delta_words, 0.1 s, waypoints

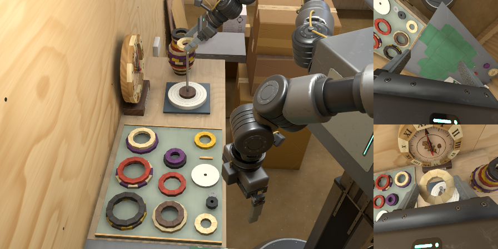R 6 789 1253, -71 71 2, 3 1 100, 80. L 118 696 480, 0 100 0, 37 0 -93, 110. Base. Camera 1091, 0 70 71, 100 0 0

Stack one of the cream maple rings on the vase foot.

R down 6 away 7 tipaway 0 close 18 L near 1 B500500500
